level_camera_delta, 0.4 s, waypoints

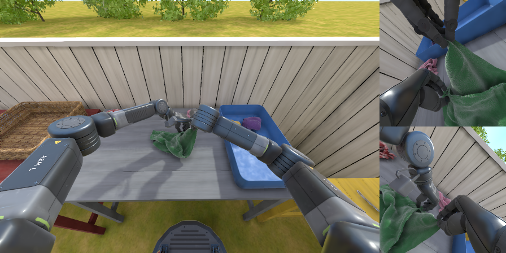R 20 433 424, -2 98 17, -9 -18 98, 0, tips 15 40 124, 22 52 126, 4 51 126, -13 47 121, -28 49 109. L -37 542 498, 3 100 1, -93 4 -37, 9, tips 15 -33 125, 21 -59 126, 4 -55 126, -13 -56 122, -28 -64 109. Base. Head 0 43. Camera 1386, 0 71 70, 100 0 0

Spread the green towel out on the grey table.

R500500500t504532482i497479490m501490494r500500500l500501500 L495499498500500500491t500491500i500509500m500507500r500509499l500510500 B500500500
